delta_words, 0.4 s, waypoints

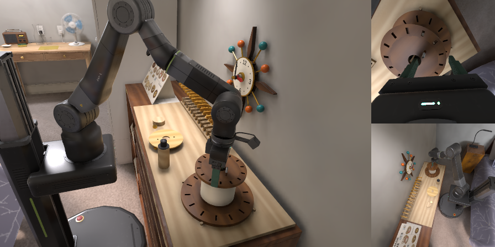R 119 491 552, 0 100 0, -33 0 -95, 80. Base. Camera 655, 2 49 87, 100 -4 0

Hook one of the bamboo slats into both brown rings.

R right 4 up 51 away 16 ccw 2 tipright 1 close 40 B500500500
